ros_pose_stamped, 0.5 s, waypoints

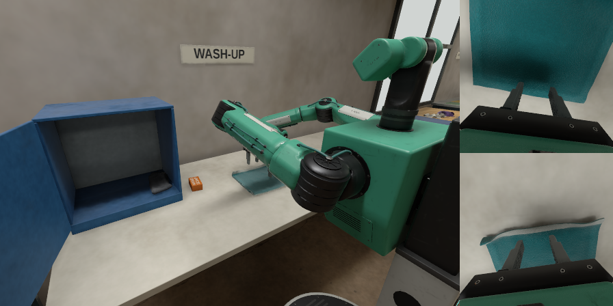R 737 -50 71, 0 1 -100, 1 -100 -1, 51. L 553 -59 69, 0 0 -100, 0 -100 0, 50. Base. Camera -207 656 607, 80 -47 -38, -51 -86 0
right_pose: {position: {x: 0.7365, y: -0.0505, z: 0.0708}, orientation: {x: -1.000, y: -0.005, z: 0.001, w: 0.003}}
right_gripper: {position: 0.0505}
left_pose: {position: {x: 0.5533, y: -0.0591, z: 0.0693}, orientation: {x: -1.000, y: 0.001, z: -0.002, w: 0.002}}
left_gripper: {position: 0.0504}
base: {forward: 0.0000, left: 0.0000, turn_left: 0.000}

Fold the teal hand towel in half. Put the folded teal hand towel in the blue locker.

right_pose: {position: {x: 0.7357, y: -0.0513, z: 0.0498}, orientation: {x: -1.000, y: -0.005, z: 0.001, w: 0.003}}
right_gripper: {position: 0.0535}
left_pose: {position: {x: 0.5519, y: -0.0575, z: 0.0493}, orientation: {x: -1.000, y: 0.001, z: -0.002, w: 0.002}}
left_gripper: {position: 0.0534}
